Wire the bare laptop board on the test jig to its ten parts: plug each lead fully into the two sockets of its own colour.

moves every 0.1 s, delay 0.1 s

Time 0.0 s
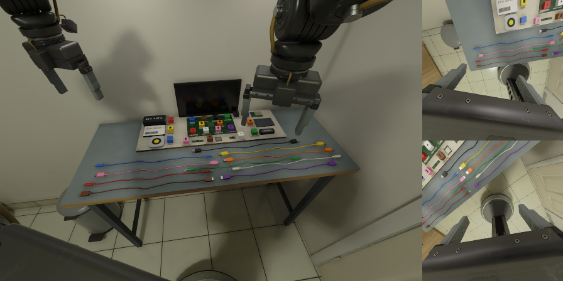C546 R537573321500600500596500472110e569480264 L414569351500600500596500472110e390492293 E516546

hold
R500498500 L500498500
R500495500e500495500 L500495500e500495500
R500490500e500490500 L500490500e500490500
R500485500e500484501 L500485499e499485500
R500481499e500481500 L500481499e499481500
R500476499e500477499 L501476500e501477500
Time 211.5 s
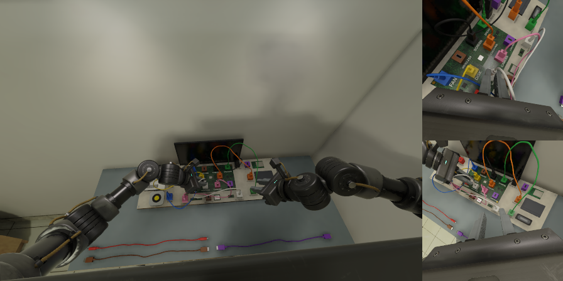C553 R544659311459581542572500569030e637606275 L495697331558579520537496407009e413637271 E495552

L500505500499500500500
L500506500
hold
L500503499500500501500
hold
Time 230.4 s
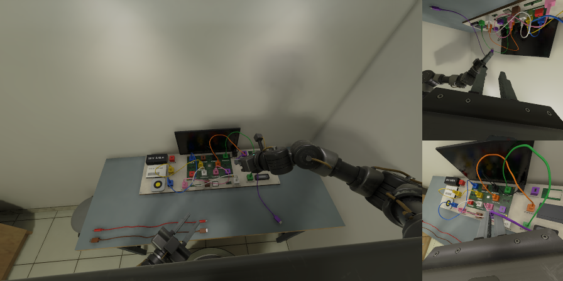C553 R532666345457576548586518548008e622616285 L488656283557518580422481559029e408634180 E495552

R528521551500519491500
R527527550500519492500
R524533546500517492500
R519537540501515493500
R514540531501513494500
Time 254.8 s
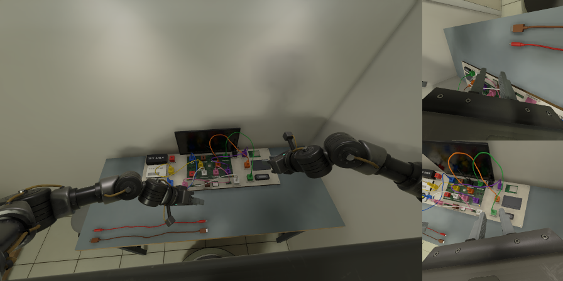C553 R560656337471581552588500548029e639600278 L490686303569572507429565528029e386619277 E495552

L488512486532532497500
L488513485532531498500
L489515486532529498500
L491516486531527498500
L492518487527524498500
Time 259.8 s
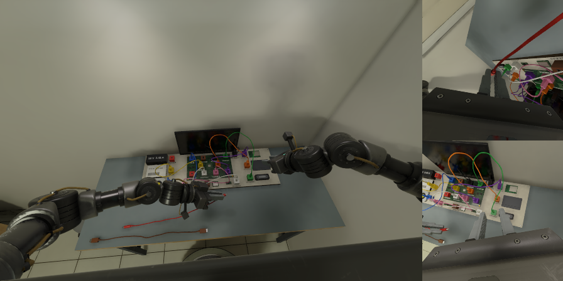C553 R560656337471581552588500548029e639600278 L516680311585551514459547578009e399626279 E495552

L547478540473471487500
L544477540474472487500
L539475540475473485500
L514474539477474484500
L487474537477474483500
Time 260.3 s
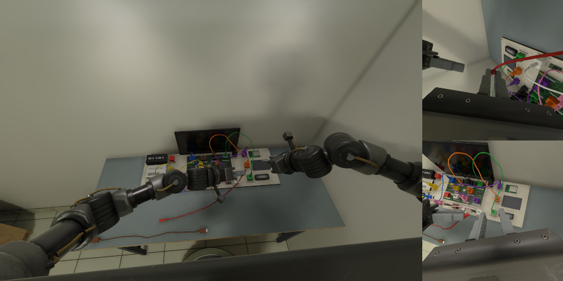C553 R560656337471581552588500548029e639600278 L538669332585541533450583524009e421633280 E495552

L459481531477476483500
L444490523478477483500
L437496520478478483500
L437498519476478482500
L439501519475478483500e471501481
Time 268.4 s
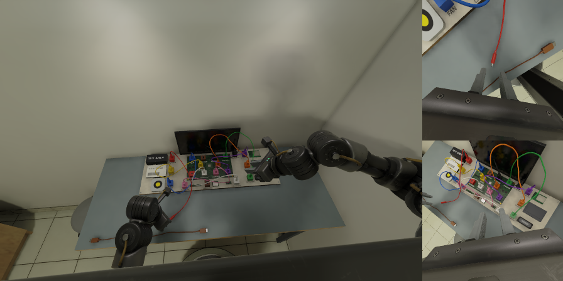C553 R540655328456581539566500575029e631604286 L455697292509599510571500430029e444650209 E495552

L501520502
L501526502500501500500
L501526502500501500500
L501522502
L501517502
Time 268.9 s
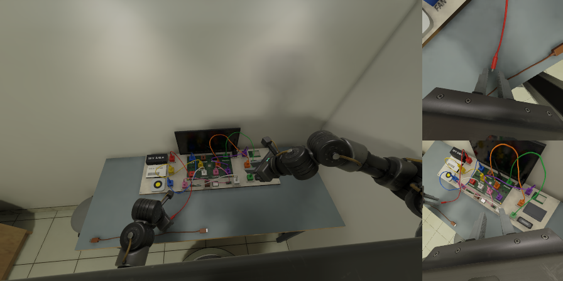C553 R540655328456581539566500575029e631604286 L455708293509599509570500429020e443650210 E495552

L501511501
L501507500
hold
L500501500
hold
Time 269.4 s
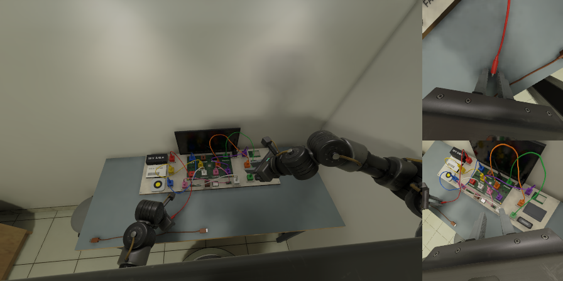C553 R540655328456581539566500575029e631604286 L455712293509599509570500429020e442650211 E495552

hold
L500500500500500500479
hold
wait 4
L500499500
L500494500
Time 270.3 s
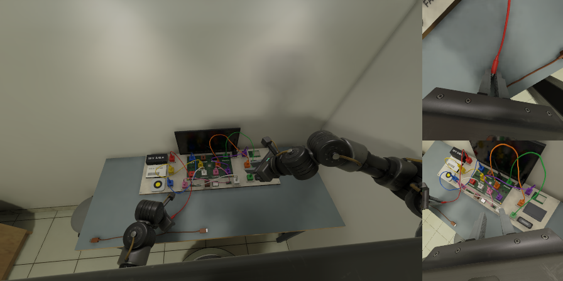C553 R540655328456581539566500575029e631604286 L455712293509599509570500429009e442650211 E495552

L500488500
L500480500
R500500500 L500476500
L500483500
L500494500
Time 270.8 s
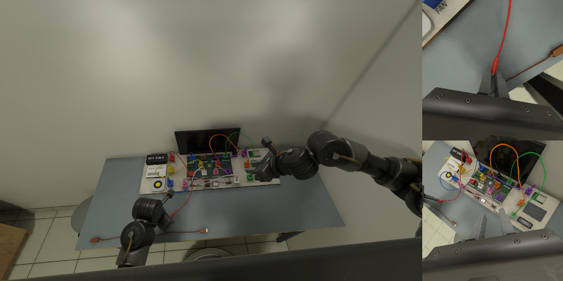C553 R540655328456581539566500575029e631604286 L455705293509599510570501429009e443650211 E495552

hold
L500500500
hold
R500500500500500500505 L501493501501500499500
L503481504502500499500
L506467509507498499500
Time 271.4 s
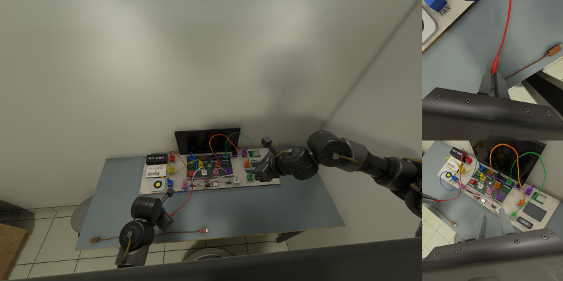C553 R540655328456581539566500575030e631604286 L456702293509599510570500429009e444650210 E495552

L509458517515496498500
L511456521521495496500
L512459522524495495500
L512465520522496495500
L509477514516498496500e422495517
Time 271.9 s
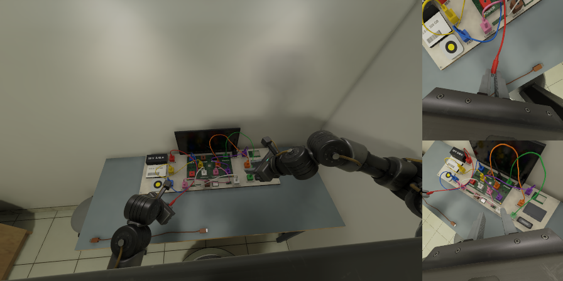C553 R540655328456581539566500575034e631604286 L460683301512593536575515435009e437650208 E495552

L507485510511499496500e423491529
L505492506507500497500e429486537
R493497500499499501500 L507494503505500497500e443483541
R481492498497499503500 L504495502504500498500e449479545
R465486497494499505500 L504495501503500498500e462479544
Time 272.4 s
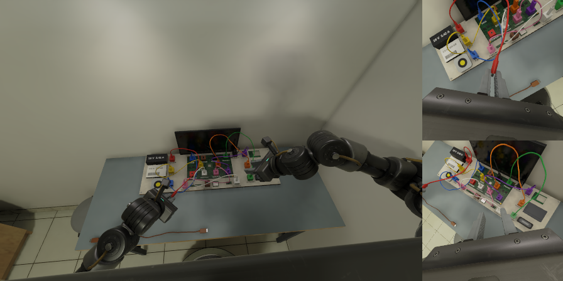C553 R539655328455581538566501575034e631604286 L464675306516583553577523441009e400644224 E495552

R452481497490499507500 L502495502504500498500e473480544
R443479496487498510500 L502490506507500495500e482485533
R439478495485498512500 L505481512513501491500e488490516
R438478494485498512500 L509472519517501486500e481486509
R437477494485498512500 L512468523517503480500e471476513
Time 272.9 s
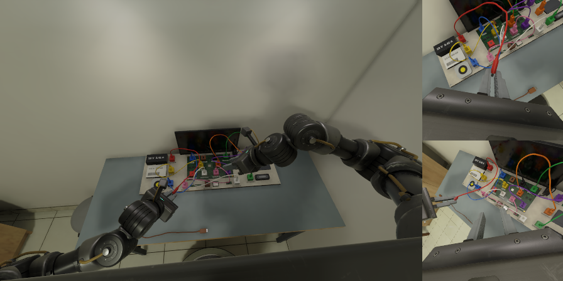C553 R515646326443579523562523575034e614605302 L466670309523575562579523443009e387636241 E495552

R436480495486498511500 L513468522513505477500e468471517
R435486497489499509500 L512471521510507476500
R444495498493499506500 L511474519507507478500
R462507499 L511477516505505482500
R479514499499500501500 L509482511503503488500
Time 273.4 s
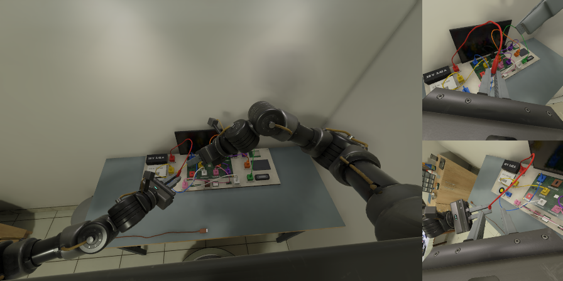C553 R484638324430571505554549569034e590607313 L472655320550547573580506441009e374625248 E495552

R487515499 L505490506
R490512500e493506498
R491510501 L500500500
R493506501
hold
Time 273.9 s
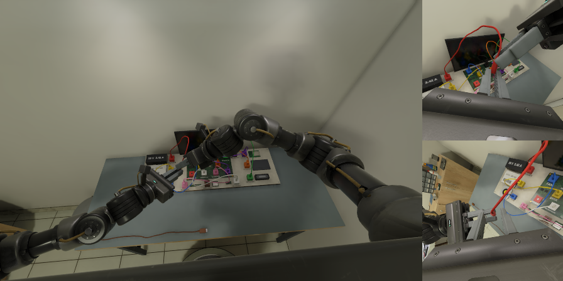C553 R475644325429570504553550568034e582611312 L474650323557539572579499439009e372623251 E495552

R500500500
hold
hold
R500500500500500500466
hold
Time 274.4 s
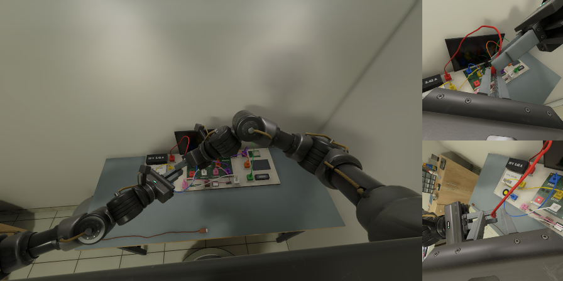C553 R474645325429570504554550568034e582611312 L474650323557539573579499439009e373623251 E495552

hold
hold
hold
hold
hold
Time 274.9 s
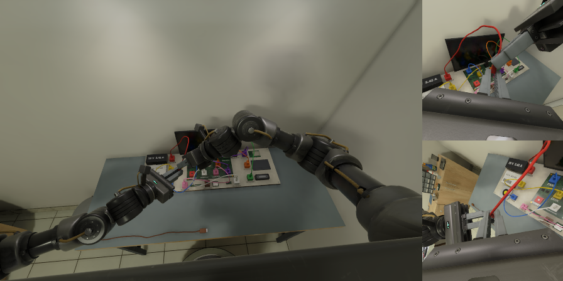C553 R474645325429570504554550568010e582611312 L474650323557539572579499439009e373623251 E495552

hold
L500500501500500500519
hold
hold
hold
L494499496
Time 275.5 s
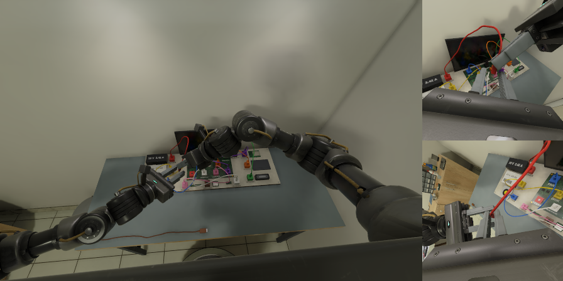C553 R474645325429570504553550568010e582611312 L474650323557539572579499439028e373623251 E495552

L483497488
L476498484504505506500
L477503484511514517500
R501505504501501499500 L482508488518521526500
R503514514503502498500 L486512490521524530500
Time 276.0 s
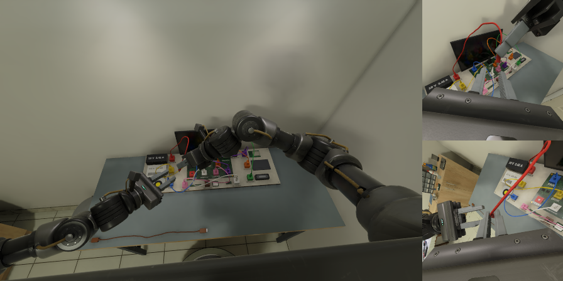C553 R474645325429570504554550568010e582612312 L465651318559541569570517430028e365616246 E495552

R505525523506503495500 L490514490522525530500
R506535528509505492500 L493513489522527530500
R506543528511507489500 L494513489523528529500e491484506
R505549527513508487500 L493512490524528528500e492485507
R504553525514508486500 L495513490525529526500
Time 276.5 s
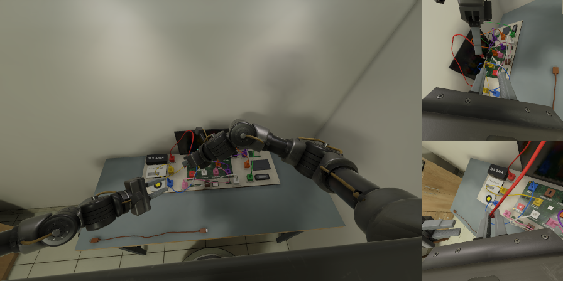C553 R477661337439577519564533569010e580614310 L460657312566548558512569429028e358607247 E495552

R503555522514508487500e484515489 L496512491525529525500
R502554518513508488500e483514489 L497512491525530524500
R502549514512507490500e482512490 L497512490526530523500
R501542509509505492500e483510492 L497512491527531521500
R501533507505503496500 L498512490527531520500
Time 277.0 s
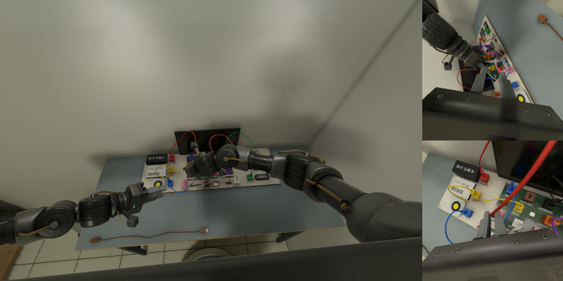C553 R478688347460581542577504564010e571621305 L458664307572553545452584476028e356602249 E495552

R500521504502501498500 L498512491527531519500
R500511501 L498512490528532518500
L499512490528533517500
L499513489528533515500
R500500500 L499513490528533513500
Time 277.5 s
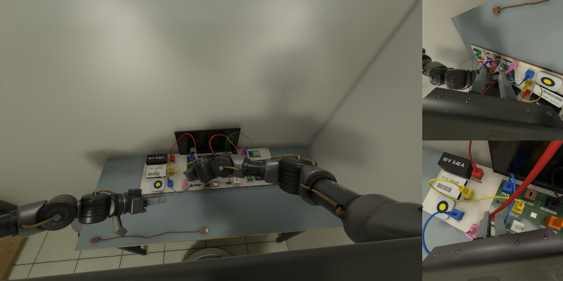C553 R478695348463581545578500563010e567623304 L457670303576558530435559548028e356600252 E495552

L499514489528533512500
L499514489528533511500
L499515488526530509500e503499510
L499513490523526507500
L500512490518520505500
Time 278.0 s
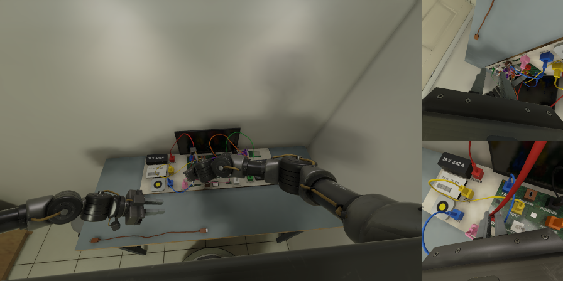C553 R478695348463581545578500563010e567623304 L456677297578561516469514594028e358600257 E495552

L500508493511513503500
L500504496505507501500
hold
hold
hold
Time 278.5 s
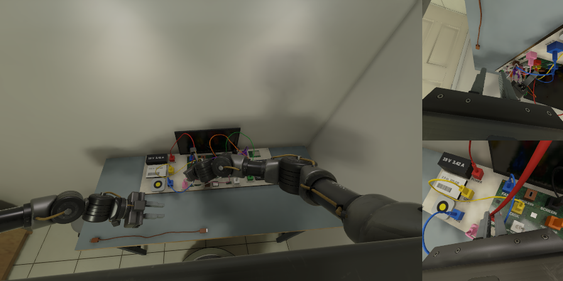C553 R478695348463581545578500563010e567623304 L456680295578562512485500599028e359600259 E495552

R500503500500501501500
R501505500499502501500
R501506500499502501500
R500505501
R500506500
R500506500
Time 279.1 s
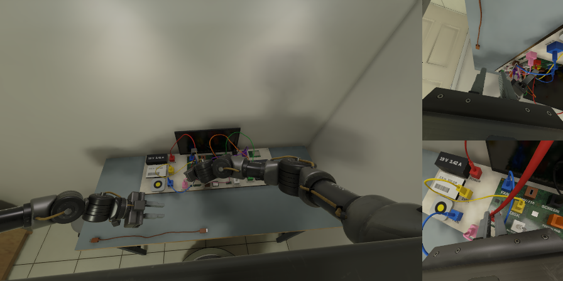C553 R478697348463581545579501561010e567624303 L456680295578562512485500599028e359600259 E495552

R500505499
hold
hold
R500506500499500499500
R500508500
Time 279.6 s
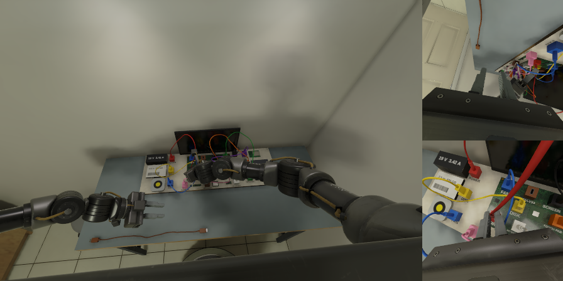C553 R478698348463581546579501561010e566625303 L456680295578562512485500599028e359600259 E495552

R500511500498500499500
R500513500
R500512500
R500510500
hold
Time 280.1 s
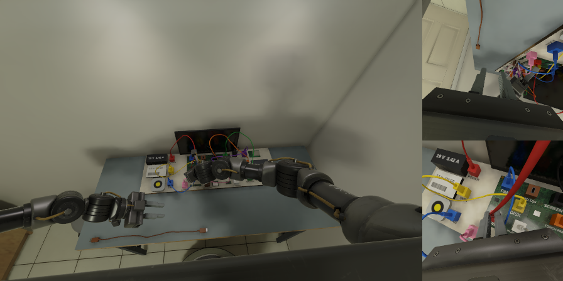C553 R478700349464581545579501561010e565625303 L456680295578562512485500599028e358600260 E495552

hold
R500505500500500500500
R500501500
R500499500
hold
hold
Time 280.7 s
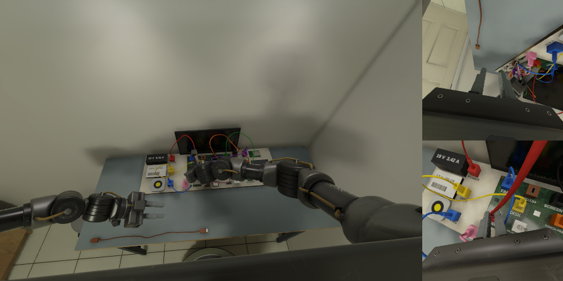C553 R478700348464581545579501561010e566625302 L456680295578562512485500599028e359600258 E495552

R500499500500500501520
hold
hold
hold
R501498499 L502501499
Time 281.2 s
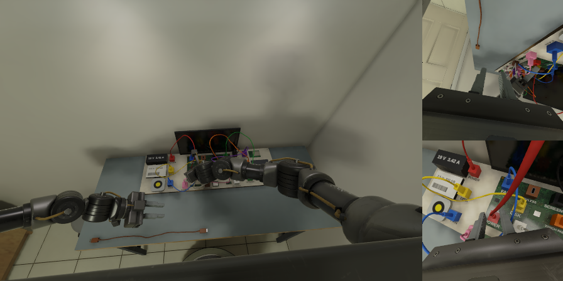C553 R478699348463581545579502561029e566625302 L456680295578562512485500599028e359600259 E495552

R504491496e507496504 L509504494
R508482492 L519507489
R514470489 L529512483
R518461486501499500500 L536516481500501500500
R527455485502498501500 L539521478
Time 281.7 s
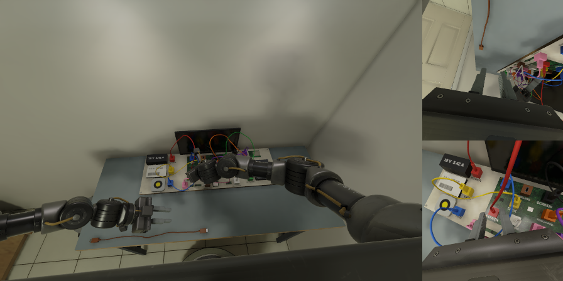C553 R482691345463581545579502561030e572624303 L465683290578562512485500599028e362605259 E495552

R534455485502496503500e546489501 L538525480500501501500
R544458486501495503500e553485500 L534529483
R549462487501495502500e554481498 L529529488500501500500
R554469487500495499500e552478497 L519525493
R557474487499496497500e551473497 L511520497
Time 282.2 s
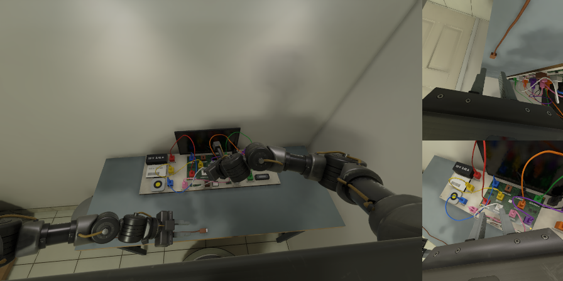C553 R499671338457578545575503566030e596618302 L480695282578562510487500599028e374620260 E495552

R560480487498497497500e551472492 L505513499
R561483487498498497500e553472486
R558488488e550475479 L500501500
R553491490500500498500
R543494492
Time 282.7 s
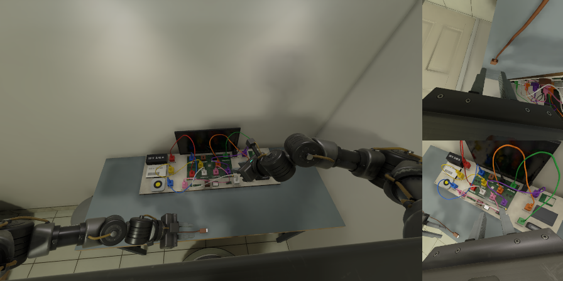C553 R531660330459581542572501569030e622605296 L484701281578562510487500599028e378624260 E495552

R532496493
R518499496
R506500499
hold
hold
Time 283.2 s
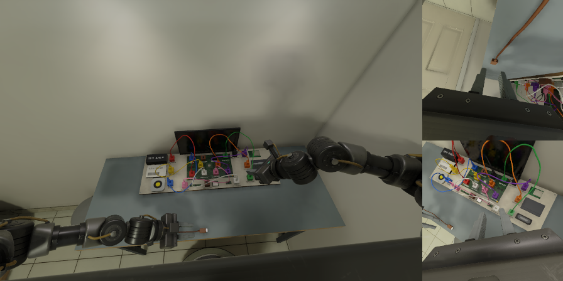C553 R542658328459581542572500569030e634599287 L484701281578562510487500599028e378624260 E495552

hold
L507507501500501500497
L513514503500503500500
L518517504500504500500
L517517505500503500500
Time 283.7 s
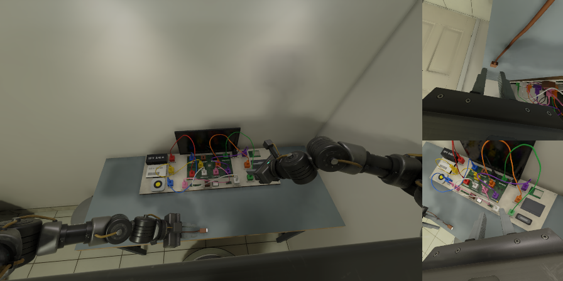C553 R542658328460581542572500569030e634599288 L487705282578562508490500599025e381626262 E495552

L515515503500502500500
L512511501
L509507500
L506504500
hold
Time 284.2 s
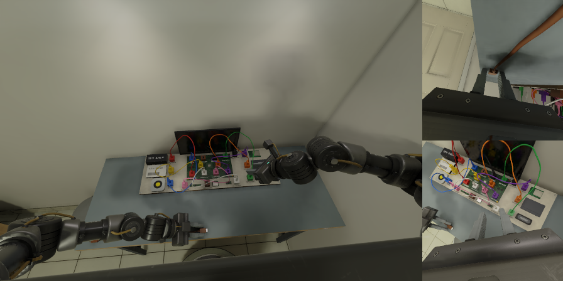C553 R542658328460581542572500569030e634599288 L493710283579561506492500600025e390630264 E495552

hold
hold
L502503500500500501475
hold
hold
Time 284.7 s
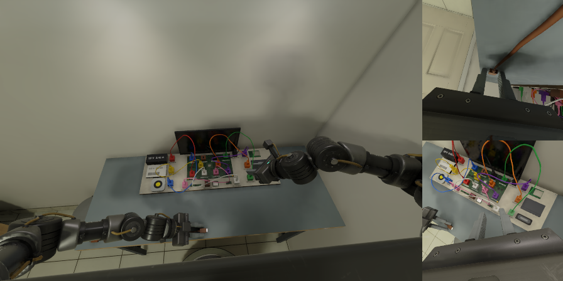C553 R542659328460581542572500569030e634599288 L493710283578562506492500600025e390630264 E495552

L502503501500500500500
L502502501
L502497501
L502490501
L501480501
L499476500
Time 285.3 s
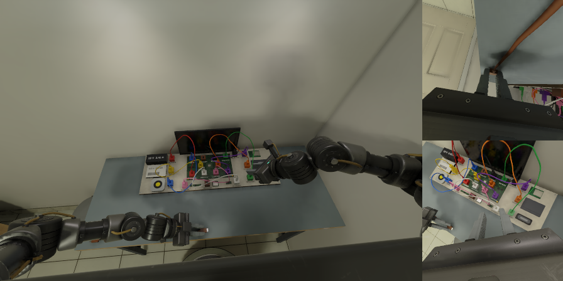C553 R542659328460581542572500569030e634599287 L494709283578562506492500600016e389630264 E495552

L499483499
L500493499
hold
hold
hold
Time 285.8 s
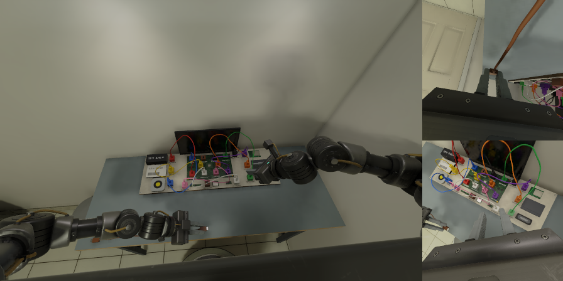C553 R542658328460581542572500569030e634599287 L494702283578562506492500600016e387627265 E495552

hold
L500498500
L503487504497498500500
L507476509493495500500
L513469517486489499500
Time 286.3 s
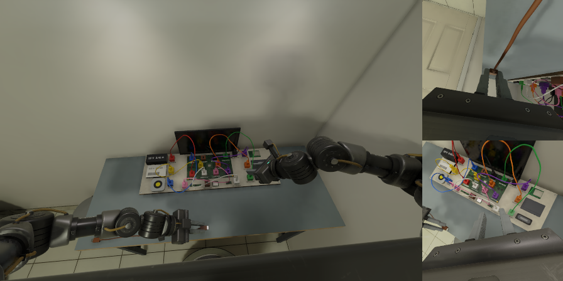C553 R542658328460581542572500569030e634599288 L495699284578562506490503599016e386627266 E495552

L519470522479483499500
L523472528474478499500e516495524
L525476530471476500500e521496526
L526479533470475500500
L528481534469475500500
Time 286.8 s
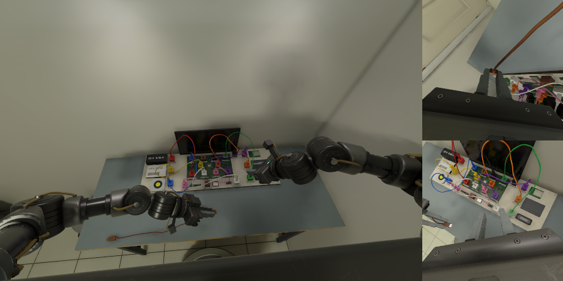C553 R542659328460581542572500569030e634599287 L505685296576564506459541582016e392624276 E495552

L530481537468474499500
L532481539468473499500
L534480543469473499500
L537479546470475499500
L537478547473477498500
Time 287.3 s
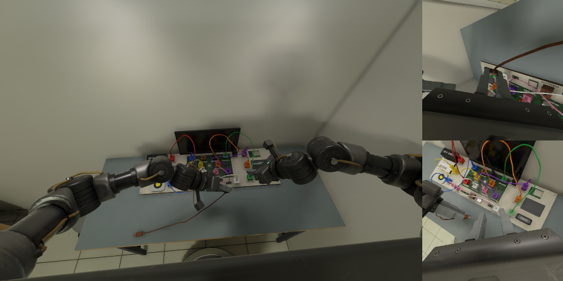C553 R542659328460581542572500569030e634599287 L521675316575566505435572524016e410623289 E495552

L533476544475478498500
L512478535475476499500
L487484524474474500500
L463500509472471501500
L451513498470470502500
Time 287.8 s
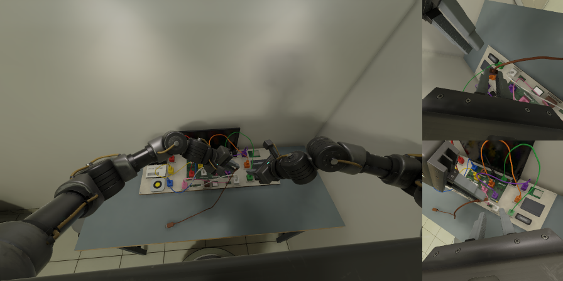C553 R542659328459581542572500569030e633599287 L527666334574568506439570463016e424618298 E495552

L450524493469469503500
L455528495469468503500
L462534497469467504500
L466537500470468504500
L473540502473471503500
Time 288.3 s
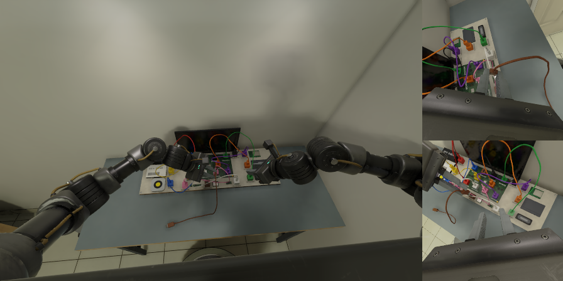C553 R542659328460581542572500569030e634599287 L505679332566575506474530408016e413624288 E495552

L480539505478476503500
L489533505485483502500
L495525505491490502500
R501500500 L498514503496495501500
L499505502
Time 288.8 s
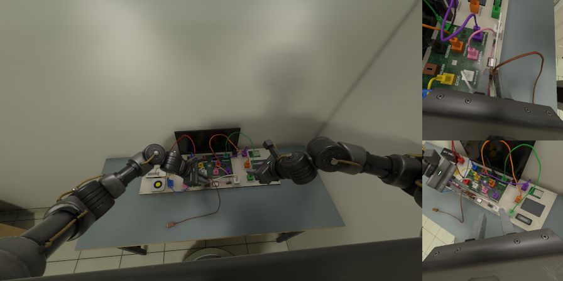C553 R542659328460581542572500569030e634599287 L497696334561579503505500400016e417628285 E495552

hold
hold
hold
hold
L499492500
L498484500
